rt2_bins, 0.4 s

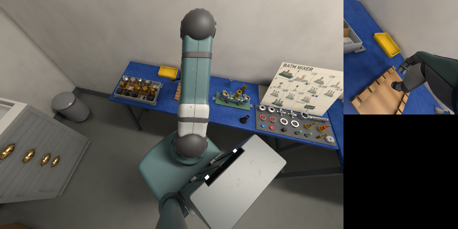R 469 -330 100, 1 -4 -100, 78 -62 3, 35, tips 15 22 124, 21 72 126, 4 72 125. Base. Head -38 62. Camera -9 133 856, 37 -29 -88, -62 -79 0

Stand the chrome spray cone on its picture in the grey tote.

0 91 61 128 130 128 92 161 128 128 128 128 128 128 128 128 128 128 128 128 128 128
